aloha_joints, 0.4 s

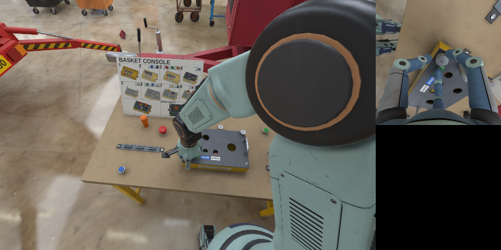R joints -37 24 125 -7 27 41, 307 240 79, 0 0 -100, 100 3 0, 35, tips 0 -24 147, 29 7 148, -20 11 147. Torso joints 309. Base. Camera 41 218 701, 57 5 -82, 10 -100 0
[-0.646, 0.412, 2.187, -0.114, 0.469, 0.719, 0.24, 0.000, -0.024, 0.147, 0.029, 0.007, 0.148, -0.020, 0.011, 0.147, 0.309, 0.000, 0.000, 0.000]

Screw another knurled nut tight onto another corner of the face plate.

[-0.618, 0.424, 2.162, -0.112, 0.484, 0.693, 0.21, 0.000, -0.024, 0.147, 0.020, 0.012, 0.147, -0.020, 0.011, 0.147, 0.310, 0.000, 0.000, -0.001]
